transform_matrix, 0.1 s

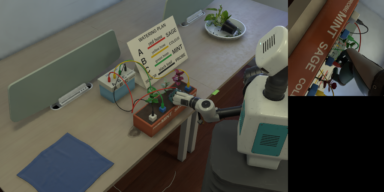R 357 -440 133, 37 -91 -16, 93 38 0, 7, tips 17 31 105, 18 61 110, 7 45 63, -10 43 56, -22 42 51. Base. Camera 248 864 1296, 16 -72 -68, -98 -21 0
matrix: -0.057 0.926 0.372 0.357 0.149 0.377 -0.914 -0.440 -0.987 0.003 -0.160 0.133; gripper: 0.007; thumb: 0.017 0.031 0.105; index: 0.018 0.061 0.110; middle: 0.007 0.045 0.063; ring: -0.010 0.043 0.056; little: -0.022 0.042 0.051
base: 0.000 0.000 0.000

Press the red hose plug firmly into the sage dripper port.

matrix: -0.058 0.926 0.373 0.357 0.149 0.377 -0.914 -0.440 -0.987 0.003 -0.160 0.133; gripper: 0.036; thumb: 0.015 0.012 0.110; index: 0.015 0.084 0.108; middle: 0.007 0.043 0.070; ring: -0.010 0.040 0.061; little: -0.022 0.041 0.054
